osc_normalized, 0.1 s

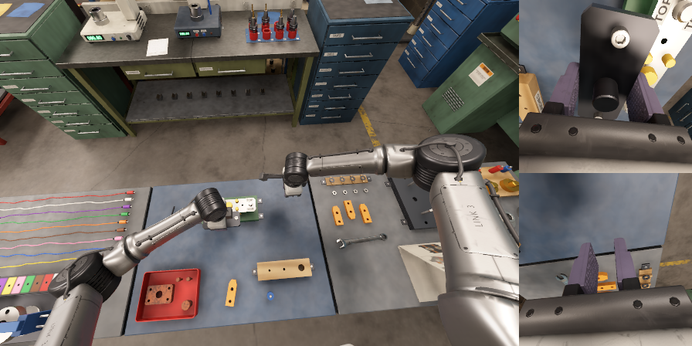R 472 -175 1020, 0 0 -100, 99 -11 0, 23. L 416 92 992, -1 0 -100, 99 -11 -1, 56. Base. Camera 222 -12 1691, 45 -9 -89, -19 -98 0

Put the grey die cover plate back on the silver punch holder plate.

[0.000, 0.000, 0.000, 0.000, 0.000, 0.000, 0.52, 0.112, -0.052, -0.007, 0.000, 0.000, 0.000, 0.02, 0.000, 0.000, 0.000]
